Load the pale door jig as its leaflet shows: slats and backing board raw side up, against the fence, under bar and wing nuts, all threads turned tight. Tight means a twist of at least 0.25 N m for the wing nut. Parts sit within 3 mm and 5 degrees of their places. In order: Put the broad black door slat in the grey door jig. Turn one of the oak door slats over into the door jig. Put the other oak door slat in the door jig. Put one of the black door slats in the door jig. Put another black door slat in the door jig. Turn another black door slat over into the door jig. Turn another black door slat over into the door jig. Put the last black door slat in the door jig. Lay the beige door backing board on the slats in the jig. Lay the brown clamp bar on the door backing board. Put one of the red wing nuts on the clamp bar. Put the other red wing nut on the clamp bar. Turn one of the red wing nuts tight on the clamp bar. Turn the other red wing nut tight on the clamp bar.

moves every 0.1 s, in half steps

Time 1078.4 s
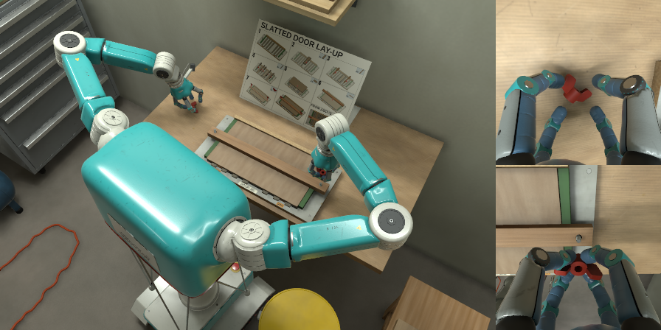C557 R551768420500600499520499402012t500487621i513500622m500513621r487500621e578720353 L443792513529595506593470519046t500530623i530500623m500471623r470500623e358719507

Ri476498484m503478486r523498485 L492504499
Ri476498484m503478486r523498485 L492504499
Rt501517489i476498483m503478485r523498485 L493504497
Rt501517489i476498483m503478485r523498485 L493504497
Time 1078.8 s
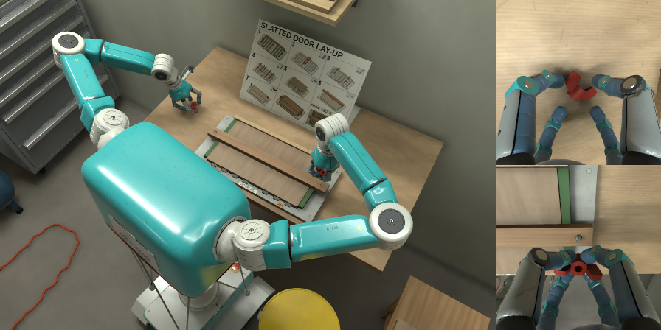C557 R551768420500600499520499402012t500487621i513500622m500513621r487500621e578720353 L442793513529595506594470519046t500530623i530500623m500471623r470500623e357719507

Rt501517489i476498483m503478485r523498485 L490500498
Rt501517489i476498484m503478486r523498485 L488490497
Rt501517489i476498484m503478486r523498485 L489476495
Rt501517489i476498484m503478486r523498485 L493460497
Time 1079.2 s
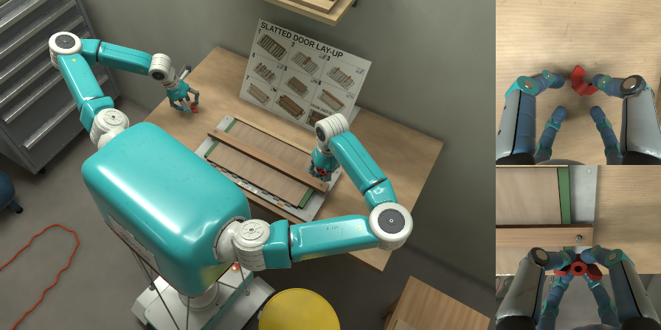C557 R551768420500600499520499402012t500487621i513500622m500513621r487500621e578720353 L440792513529595506593470519046t500530623i530500623m500471623r470500623e355718505

Rt501517489i476498483m503478486r523498485 L494446498
Rt501517489i476498483m503478486r523498485 L496448498
Rt501517489i476498483m503478486r523498485 L499460497
Rt501517489i476498483m503478486r523498485 L501476498
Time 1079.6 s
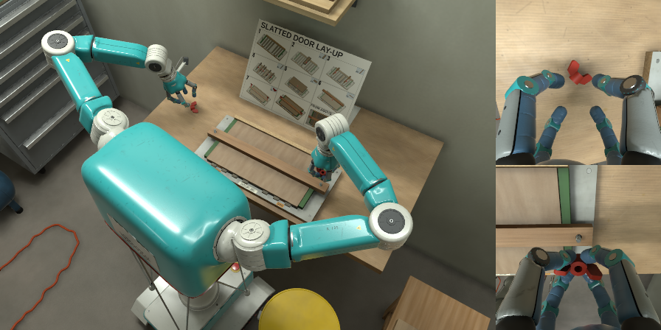C557 R551768420500600499520499402012t500487621i513500622m500513621r487500621e578720353 L439782512530595506593470519046t500530623i530500623m500471623r470500623e353714503

Rt501517489i476498483m503478486r523498485
Rt501517489i476498483m503478486r523498485
Rt501517489i476498483m503478486r523498485
Rt501517489i475498483m503478486r523498485
Rt501517489i475498483m503478486r523498485 L504500502
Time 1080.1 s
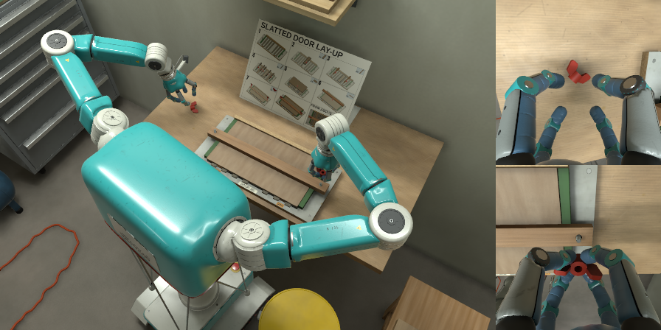C557 R551768420500600499520499402012t500487621i513500622m500513621r487500621e578720353 L439781512529595506593470519046t500530623i530500623m500471623r470500623e353714503

Rt501517489i475498483m503478486r523498485 L512506503
Rt501517489i475498483m503478486r523498485 L524516506
Rt501517489i475498483m503478486r523498485 L535526509
Rt501517489i475498483m503478486r523498485 L535530509
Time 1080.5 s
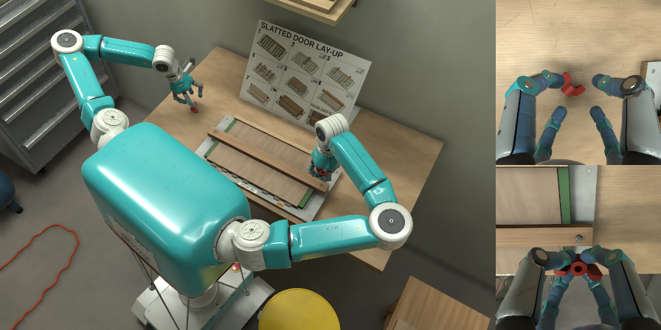C557 R551768420500600499520499402012t500487621i513500622m500513621r487500621e578720353 L445786514529595506594470519046t500530623i530500623m500471623r470500623e358717507

Rt501517489i475498483m503478486r523498485 L524528504
Rt501517489i475498483m503478486r523498485 L513520501
Rt501517489i475498483m503478486r523498485 L504514500e507502505
Rt501517489i475498483m503478486r522498485 L500508500
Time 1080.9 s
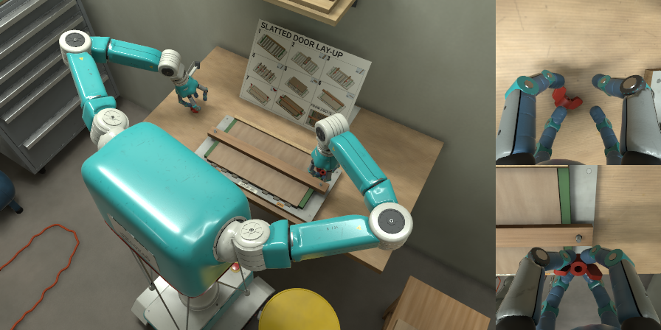C557 R551768420500600499520499402012t500487621i513500622m500513621r487500621e578720353 L448790514529595506594470519045t500530623i530500623m500471623r470500623e362720510

Rt501517489i475498483m503478486r522498485
Rt501517489i475498483m503478486r522498485 L498500499
Rt501517489i475498483m503478486r522498485
Rt501517489i475498483m503478486r522498486
Rt501517489i475498483m503478486r522498486
Rt501517489i475498483m503478487r522498486 Lm500498501
Rt501517489i475498483m503478487r522498486
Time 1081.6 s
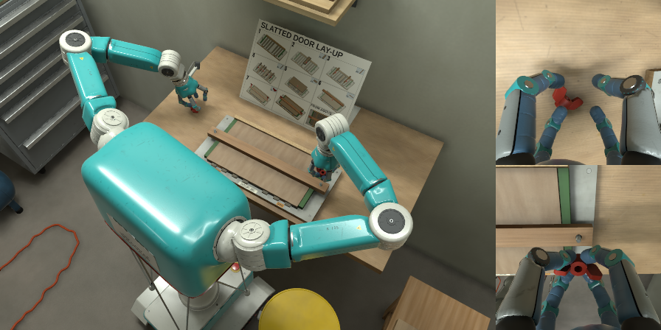C557 R551768420500600499520499402012t500487621i513500622m500513621r487500621e578720353 L448791514529595506594470519045t500530623i530500623m500471623r470500623e362720510

Rt501517489i475498483m503478486r522498486 L496500498
Rt501517489i475498483m503478486r522498486 L494500498
Rt501517489i475498483m503478486r522498486 L492500499m500497501
Rt501517489i475498483m503478486r522498486 L490500498m500496501
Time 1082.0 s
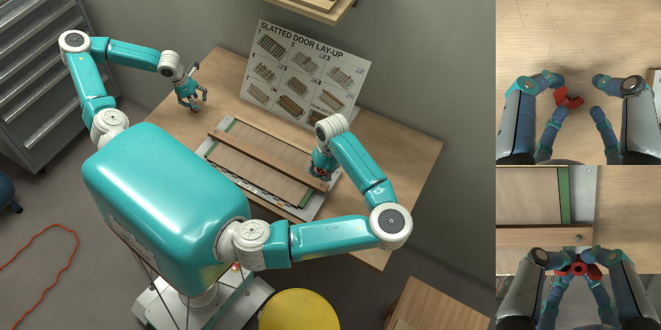C557 R551768420500600499520499402012t500487621i513500622m500513622r487500621e578720353 L447791514529595506593470519043t500530623i530500623m500473623r470500623e362720509

Rt501517489i475498483m503478486r522498486 L488500497m500495501
Rt501517489i475498483m503478486r522498486 L488502497m500494502
Rt501517489i475498483m503478486r522498486 L488504497
Rt501517489i475498483m503478486r522498486 L489506500m500493502
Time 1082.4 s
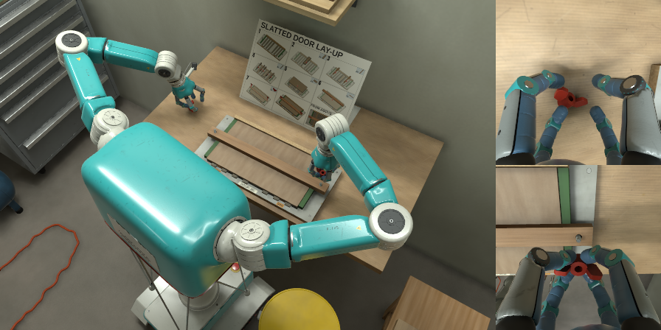C557 R551768420500600499520499402012t500487621i513500622m500513622r487500621e578720353 L445791514529595506594470519044t500530623i530500623m500472623r470500623e360719508

Rt501517489i475498483m503478486r522498486 L491508501
Rt501517489i475498483m504478486r522498486 L492506499m500498500
Rt501517489i475498483m504478486r522498486 L491504496m500502499
Rt501517489i475498483m504478486r522498486 L493504497m500503499
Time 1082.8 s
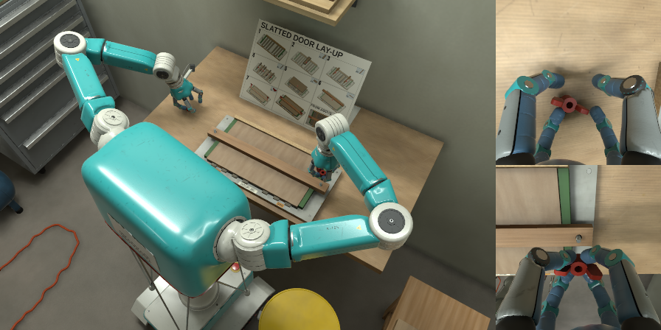C557 R551768420500600499520499402012t500487621i513500622m500513622r487500621e578720353 L443792514529595506594470519049t500530623i530500623m500467624r470500623e358719507

Rt501517489i475498483m504478486r522498486 L492504499
Rt501517489i475498483m504478486r522498486 L492502499m500502500
Rt501517489i475498483m504478486r522498486 L490500498
Rt501517489i475498483m504478486r522498486 L488490497
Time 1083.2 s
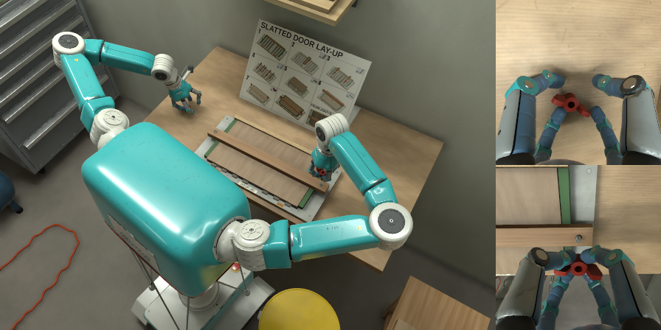C557 R551768420500600499520499402012t500487621i513500622m500513622r487500621e578720353 L441794513529595506593470519046t500530623i530500623m500470623r470500623e357719507

Rt501517489i475498483m504478486r522498486 L488474497
Rt501517489i475498483m504478486r522498486 L493458497
Rt501517489i475498483m504478486r522498486 L494446498
Rt501517489i475498483m504478486r522498486 L497450497
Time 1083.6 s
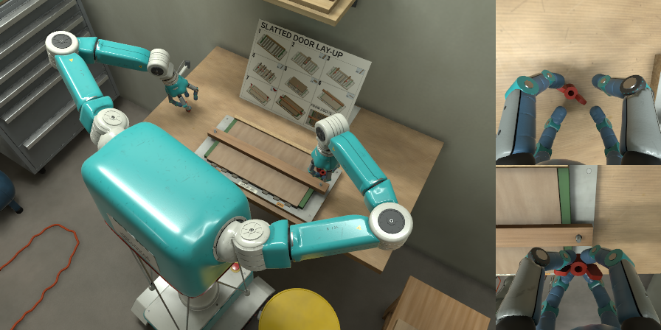C557 R551768420500600499520499402012t500487621i513500622m500513622r487500621e578720353 L440786513530595506593470519046t500530623i530500623m500470623r470500623e354716504

Rt501517489i475498483m504478486r522498486 L499464497
Rt501517489i475498483m504478486r522498486 L501478498
Rt501517489i475498483m504478486r522498486 L500488500
Rt501517489i475498483m504478486r522498486
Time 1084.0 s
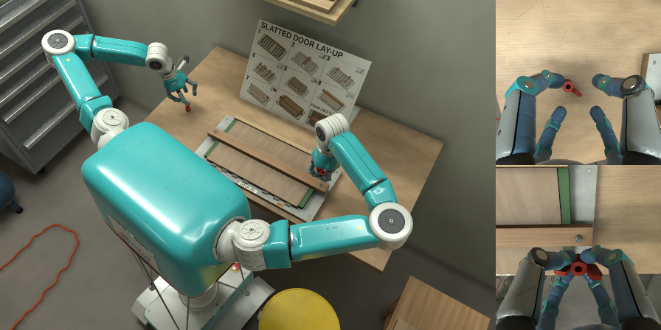C557 R551768420500600499520499402012t500487621i513500622m500513622r487500621e578720353 L440781513529595506594470519046t500530623i530500623m500470623r470500623e353714503

Rt501517489i475498483m504478486r522498486
Rt501517489i475498483m504478486r522498486
Rt501517489i475498483m504478486r522498486 L498500499501504503500t500495500i496500500m500505500r506500500
Rt501517489i475498483m504478486r522498486 L498504499501512507500
Rt501517489i475498483m504478486r522498486 L498510499502526512500t500495500i496500500m500505500r506500500
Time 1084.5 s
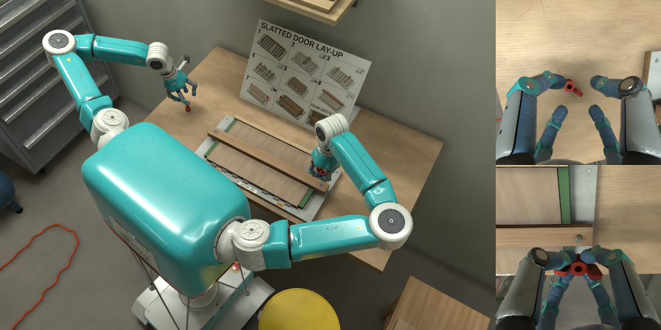C557 R551768420500600499520499402012t500487621i513500622m500513622r487500621e578720353 L440782513527596505595472515040t500526623i527500623m500473623r474500624e354715504

Rt501517489i475498483m504478486r522498486 L498516499503540519500t500497500i495500500m500504500
Rt501517489i475498483m504478486r522498486 L498518499502550525500t500495498i493500498m500508497r508500497
Rt501517489i475498483m504478486r522498486 L499520497504554528500t500499500i498500500m500502500r501500500e545512528
Rt501517489i475498483m504478485r522498486 L499522497502552525500r499500500e542510524
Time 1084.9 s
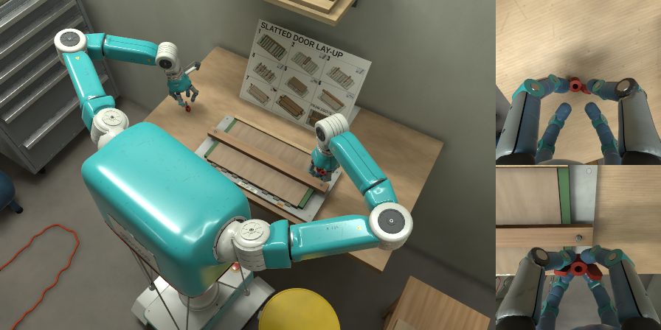C557 R551768420500600499520499402012t500487621i513500622m500513622r487500621e578720353 L439785513514599500598486485030t500522622i522500622m500479622r480500622e362717509

Rt501517489i475498483m504478485r522498486 L496524498502546520500i501500501
Rt501517489i475498483m504478486r522498486 L496528498503532514500
Rt501517489i475498483m504478486r522498486 L498530499502516510500
Rt501517489i475498483m504478486r522498486 L501528498500506504500
